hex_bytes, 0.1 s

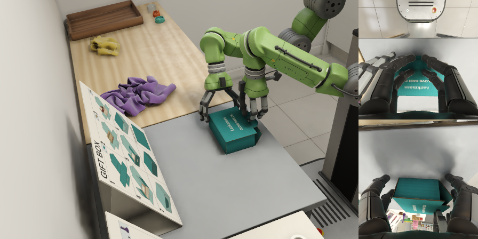R 63 740 912, 4 89 -45, 95 10 28, 114, tips 19 -67 147, 18 63 146, -18 82 142, -18 -61 146. L 158 700 852, -3 100 -1, 29 0 -96, 11, tips 19 14 147, 18 -14 147, -18 -16 148, -18 16 148. Base. Camera 769, -7 63 77, 99 12 0

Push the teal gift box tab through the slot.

8007EF7FF8008008003468008297FF8008008008008147FC8007DC7FE80A7F97F88098067FFEA5800800800800800800800800800800800800800800800
